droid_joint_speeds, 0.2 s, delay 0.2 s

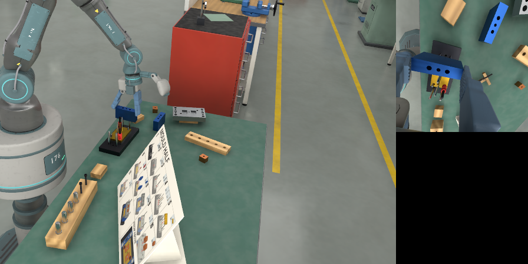R joints -31 18 126 -7 32 129, 417 215 121, 11 -1 -99, 99 -4 11, 89. Torso joints 195. Base. Camera 906 -1093 924, -14 83 -53, 97 23 11

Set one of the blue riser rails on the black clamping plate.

[0.00, 0.15, 0.03, -0.04, -0.17, 0.04, 0.11, 0.000, 0.000, 0.000, 0.00]
